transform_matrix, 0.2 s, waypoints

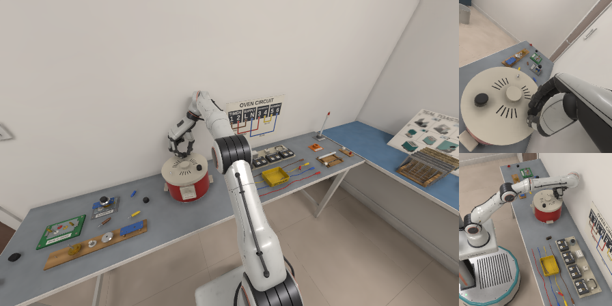R 715 99 177, -1 0 -100, -8 100 0, 17, tips 21 46 176, 34 84 178, 9 85 177, -14 61 80, -31 60 72. Camera 22 124 682, 73 -30 -61, -38 -92 0
matrix: -0.997 -0.076 -0.010 0.715 -0.076 0.997 0.001 0.099 0.009 0.002 -1.000 0.177; gripper: 0.017; thumb: 0.021 0.046 0.176; index: 0.034 0.084 0.178; middle: 0.009 0.085 0.177; ring: -0.014 0.061 0.080; little: -0.031 0.060 0.072

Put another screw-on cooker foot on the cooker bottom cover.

matrix: -0.999 -0.041 -0.011 0.714 -0.041 0.999 0.001 0.099 0.011 0.001 -1.000 0.176; gripper: 0.003; thumb: 0.022 0.062 0.171; index: 0.032 0.076 0.175; middle: 0.008 0.076 0.174; ring: -0.014 0.062 0.079; little: -0.030 0.059 0.072
